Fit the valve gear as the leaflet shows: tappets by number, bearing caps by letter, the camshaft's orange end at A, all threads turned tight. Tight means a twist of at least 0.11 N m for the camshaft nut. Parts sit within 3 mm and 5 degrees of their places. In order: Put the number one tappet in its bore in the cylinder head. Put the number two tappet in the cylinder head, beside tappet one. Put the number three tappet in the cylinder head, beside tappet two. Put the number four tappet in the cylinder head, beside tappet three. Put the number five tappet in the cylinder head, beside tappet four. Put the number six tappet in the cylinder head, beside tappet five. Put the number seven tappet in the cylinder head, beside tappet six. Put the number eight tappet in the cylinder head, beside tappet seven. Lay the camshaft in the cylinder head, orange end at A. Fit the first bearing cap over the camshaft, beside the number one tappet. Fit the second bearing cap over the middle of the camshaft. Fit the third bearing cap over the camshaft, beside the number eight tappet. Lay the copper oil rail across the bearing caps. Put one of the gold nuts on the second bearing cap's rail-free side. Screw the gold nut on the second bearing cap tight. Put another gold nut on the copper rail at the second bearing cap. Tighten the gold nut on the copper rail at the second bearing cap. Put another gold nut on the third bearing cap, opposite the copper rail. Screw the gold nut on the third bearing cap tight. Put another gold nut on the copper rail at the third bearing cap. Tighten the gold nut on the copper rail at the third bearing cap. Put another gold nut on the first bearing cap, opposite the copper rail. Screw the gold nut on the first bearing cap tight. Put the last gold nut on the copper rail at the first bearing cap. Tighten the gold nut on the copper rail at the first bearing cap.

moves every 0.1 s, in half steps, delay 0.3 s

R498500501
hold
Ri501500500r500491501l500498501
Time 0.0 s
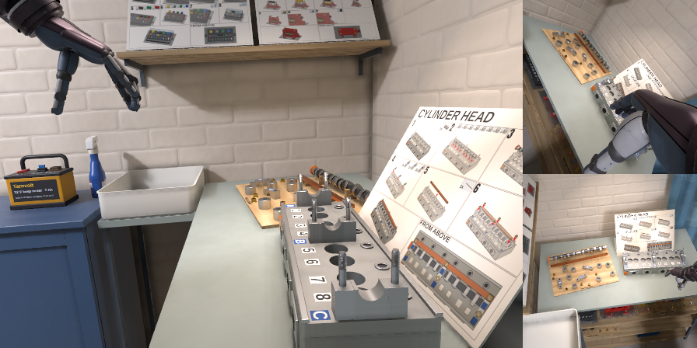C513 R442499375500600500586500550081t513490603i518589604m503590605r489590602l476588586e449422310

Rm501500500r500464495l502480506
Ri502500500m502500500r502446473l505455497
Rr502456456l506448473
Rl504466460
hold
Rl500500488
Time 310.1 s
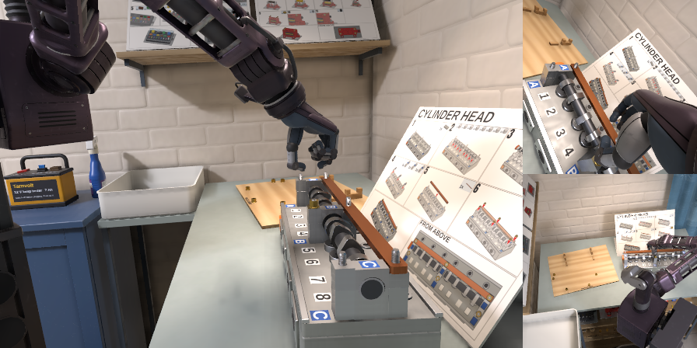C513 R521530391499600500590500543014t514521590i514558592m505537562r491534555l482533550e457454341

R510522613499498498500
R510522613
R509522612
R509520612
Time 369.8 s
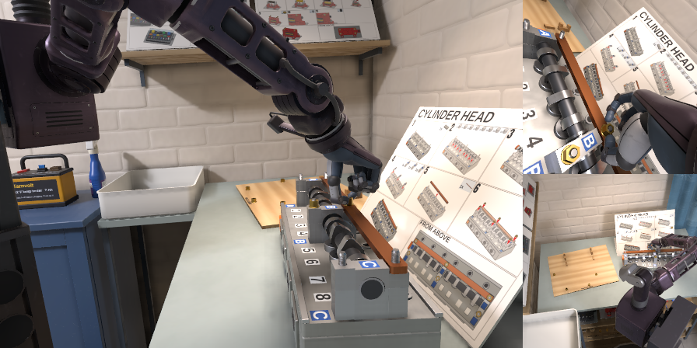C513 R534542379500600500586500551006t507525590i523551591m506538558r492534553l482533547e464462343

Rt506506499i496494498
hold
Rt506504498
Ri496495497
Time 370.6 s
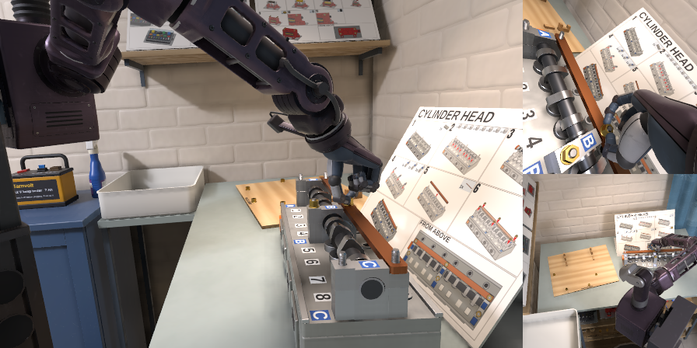C513 R534542379500600500586500551002t509528591i521547592m506538558r492534553l482533547e464462343

hold
Rt502499499i498501499
Rt501498499i499504499
Rt501497499i500505499
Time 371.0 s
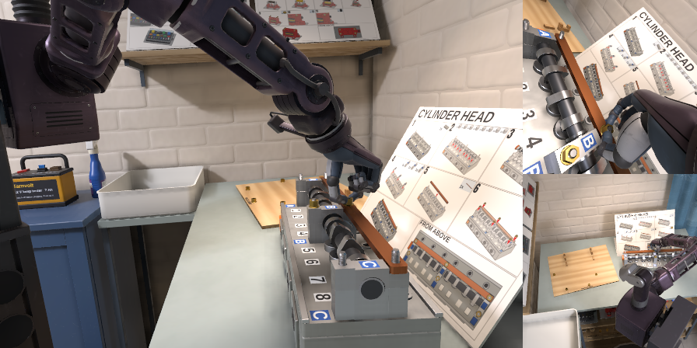C513 R534542379500600500586500551003t514527591i516549592m506538558r492534553l482533547e464462343

Rt498498500i502503500
Rt494499500i506501500
Rt491501500i509498500
Rt491502500i508497500
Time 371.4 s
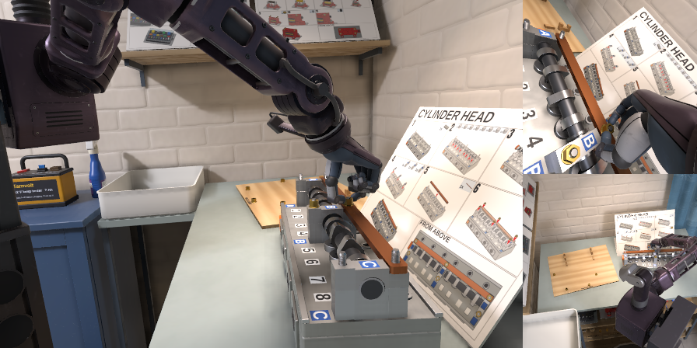C513 R534542379499600500586500551007t515525589i515553591m506538558r492534553l482533547e464462343

Rt495504500i503495500
Rt501506500i499493499
Rt505508499i496492498
Rt506506499i495493498
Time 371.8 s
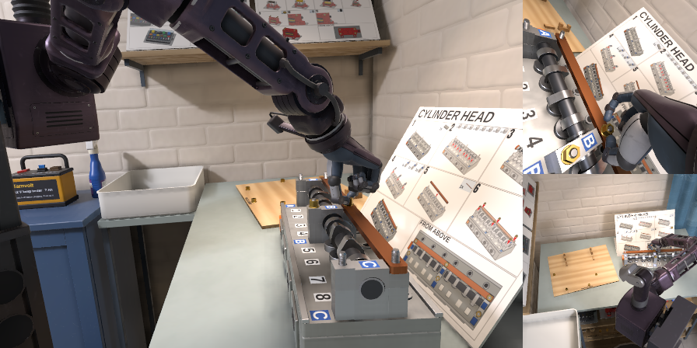C513 R534542379500600500586500551006t506526590i524551592m506538558r492534553l482533547e464462343

Ri496495498
Rt506505498
Rt506505497i497495496
Ri497495496
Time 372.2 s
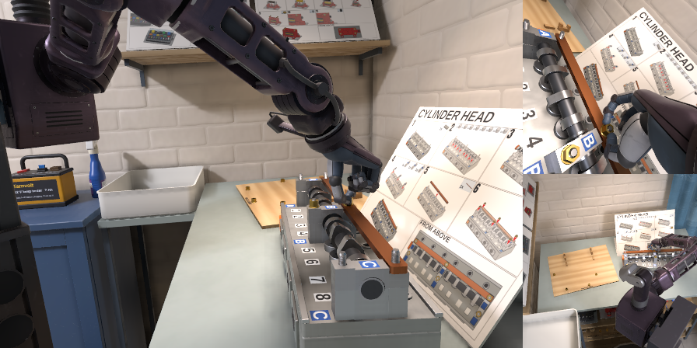C513 R534542379500600500586500551000t507529591i522547592m506538558r492534553l482533547e464462343

Rt506505497i496495496
Rt506506497
Rt506506497i497494497
Rt505506497
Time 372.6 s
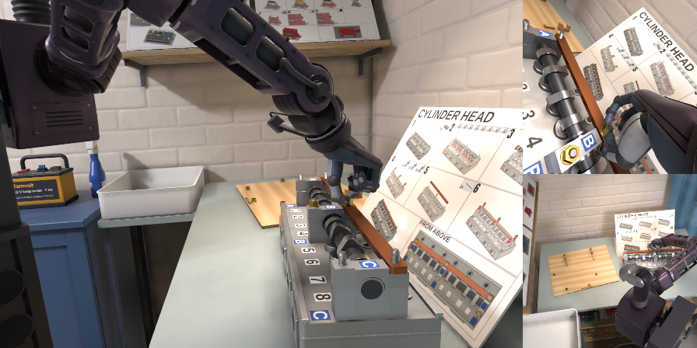C513 R534542379500600500586500551002t510528591i520548592m506538558r492534553l482533547e464462343

Rt502500499i499500499
Rt501498499i499502499
Rt501497499i500505499
Rt500498500i501504500
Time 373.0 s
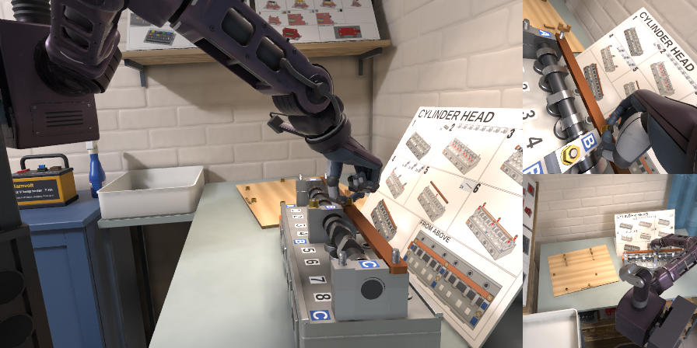C513 R534542379500600500586500551003t515527591i515549592m506538558r492534553l482533547e464462343

Rt495499500i504502500
Rt492500500i508499500
Rt490502500i509497500
Rt493503500i505496500
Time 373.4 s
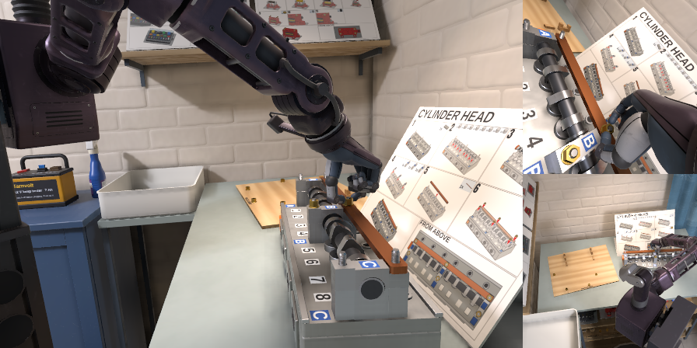C513 R534542379500600500586500551008t515525590i516553592m506538558r492534553l482533547e464462343

Rt498505500i500494499
Rt503507499i496492498
Rt506508498i495492497
Rt506505499
